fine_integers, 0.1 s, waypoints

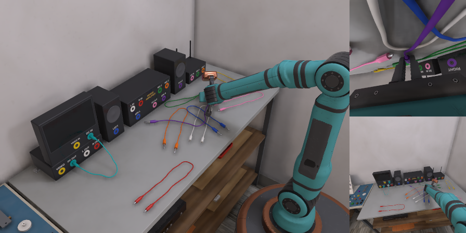R 630 -212 17, 46 -64 -62, 81 58 0, 13. Camera -19 1035 955, 45 -66 -60, -83 -56 -2
63022,-21170,1719,10468,20367,-5046,1250

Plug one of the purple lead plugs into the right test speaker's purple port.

62427,-20072,4705,10404,20396,-5012,38
